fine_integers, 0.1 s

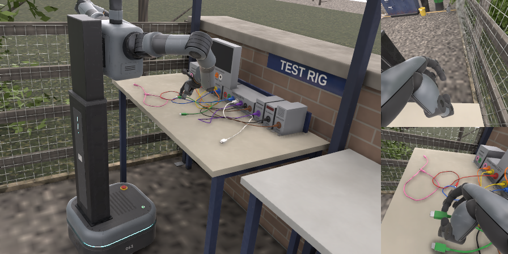R 347 -166 923, -38 21 -90, 57 82 -5, 4, tips 16 31 107, 25 58 109, 6 45 63, -14 43 57. L 279 440 988, 5 47 -88, 97 19 16, 18, tips 17 -22 108, 26 -70 109, 6 -44 75, -13 -40 67. Base. Camera -771 -1589 1568, 59 70 -41, 78 -62 7
34686,-16580,92256,-8161,-25690,-1227,359,1608,3124,10729,2490,5762,10910,560,4504,6339,-1355,4280,5654,27949,43967,98827,-17490,-22097,-5982,1800,1737,-2242,10786,2609,-7019,10916,560,-4365,7488,-1307,-3984,6660,0,0,0

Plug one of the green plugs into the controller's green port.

35590,-16510,93751,-4823,-26377,-477,0,2008,4924,9829,2390,4062,9810,560,4455,6375,-1348,4307,5661,28024,43965,98806,-17491,-22094,-5974,1815,1758,-2201,10779,2661,-7019,10913,560,-4327,7472,-1333,-3973,6632,-5,0,6
